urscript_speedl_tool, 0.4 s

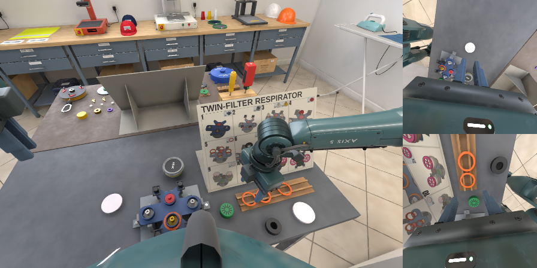R 143 461 248, -1 100 0, 39 1 -92, 58. L -332 251 214, 0 100 0, -42 0 91, 17. Base. Head 0 45. Camera 569, 0 70 71, 100 0 0

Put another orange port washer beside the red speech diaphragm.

speedl(in_tool([0.261, 0.021, 0.022, 0.00, 0.00, 0.00]), a=5) # right
rq_move(121) # right
speedl(in_tool([0.000, 0.000, 0.000, 0.00, 0.00, 0.00]), a=5) # left
rq_move(215) # left
set_base([0.000, 0.000, 0.000])
set_head([0.00, 0.00])
